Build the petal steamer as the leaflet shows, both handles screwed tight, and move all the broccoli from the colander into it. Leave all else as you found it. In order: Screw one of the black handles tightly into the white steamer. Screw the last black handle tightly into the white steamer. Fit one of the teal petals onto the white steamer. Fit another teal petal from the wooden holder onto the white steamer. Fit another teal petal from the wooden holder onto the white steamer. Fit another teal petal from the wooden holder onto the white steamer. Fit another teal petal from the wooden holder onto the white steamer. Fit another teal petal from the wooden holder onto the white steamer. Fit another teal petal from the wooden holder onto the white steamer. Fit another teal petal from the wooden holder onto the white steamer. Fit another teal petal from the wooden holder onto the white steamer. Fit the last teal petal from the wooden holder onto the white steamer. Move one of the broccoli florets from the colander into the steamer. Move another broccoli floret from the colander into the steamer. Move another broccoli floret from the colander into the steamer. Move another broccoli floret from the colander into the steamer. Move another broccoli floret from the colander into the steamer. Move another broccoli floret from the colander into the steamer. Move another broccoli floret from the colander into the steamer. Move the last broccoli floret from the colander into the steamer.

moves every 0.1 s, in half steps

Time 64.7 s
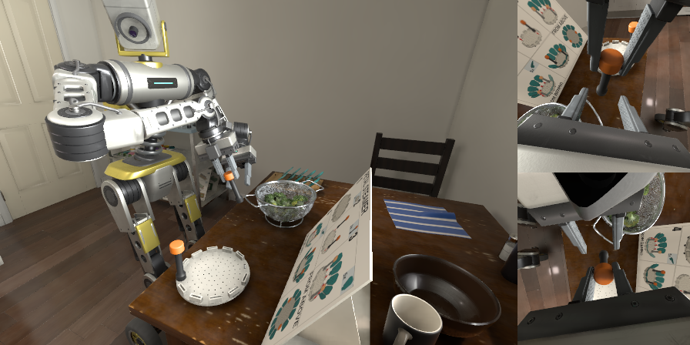C521 R482570416534594502592467480030e420522356 L487580423501566425410533528056e470569530

R519530420488436513500 L493500472506490509500
R521530424488432513500 L485500449513482517500
R521530424487432515500 L474500427518474523500
R521530424487432515500 L465504415520472527500
R521530424488432513500 L459506413522472528500
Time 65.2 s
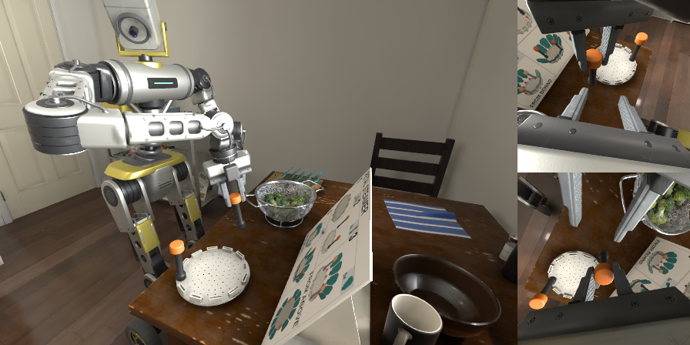C521 R488579392515599507588483545030e417519353 L481580408502575434402515514056e468572508

R524530423488432513500 L463506426519474524500
R522530422487432515500e533490516 L470506446513482517500
R520526433489440512500 L481506469507490510500
R516518447491452509500 L492502487
R509512467494470505500
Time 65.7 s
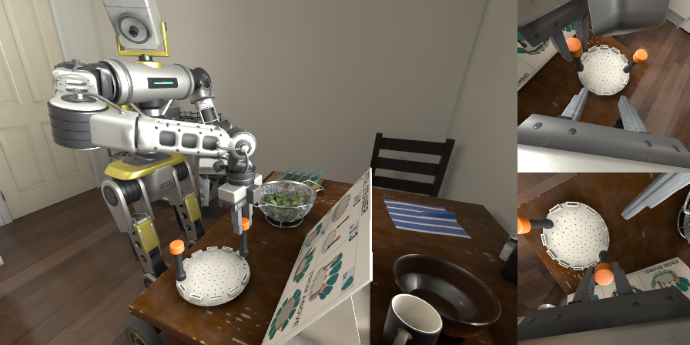C521 R493587374501600502551498586030e424518357 L475582395500582443400500500056e464569490

R503504485496486502500
hold
hold
hold
R502514501 L484520498500500500460
